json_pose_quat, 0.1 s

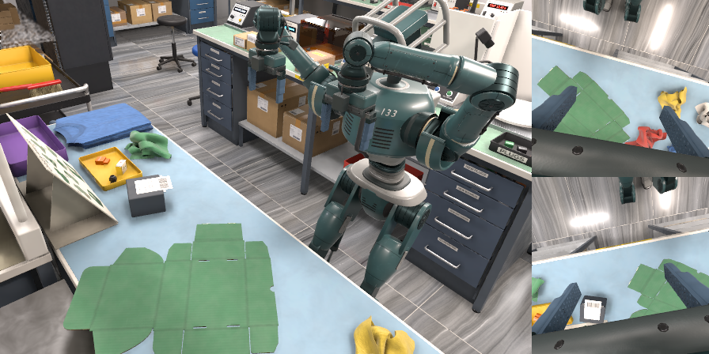R 351 -224 1244, 0 0 -100, 0 100 0, 110. L 401 113 1259, 0 0 -100, 0 100 0, 110. Base. Camera 1144 631 1726, -57 -60 -56, -74 67 4
{"right": {"position": [0.351, -0.224, 1.244], "rotation": [0.000, 0.000, -1.000, 0.000], "gripper": 0.110}, "left": {"position": [0.401, 0.113, 1.259], "rotation": [0.000, 0.000, -1.000, 0.000], "gripper": 0.110}, "base": [0.000, 0.000, 0.000]}

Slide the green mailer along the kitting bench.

{"right": {"position": [0.351, -0.225, 1.244]}, "base": [0.006, 0.014, -0.012]}
